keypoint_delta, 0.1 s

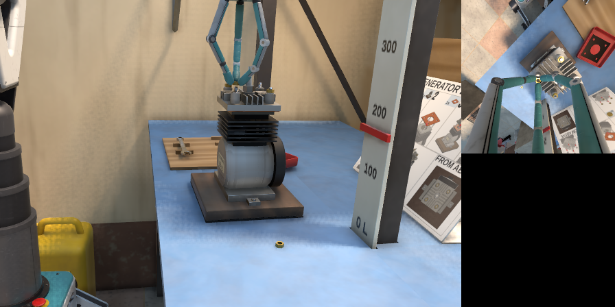R 16 95 825, 0 100 0, 86 0 50, 10, tips 0 -12 199, 10 6 199, -10 5 199. Camera 1121, 1 29 96, 100 -5 0

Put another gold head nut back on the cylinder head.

R500503500509501505491501494t500502500i498499499m502499499
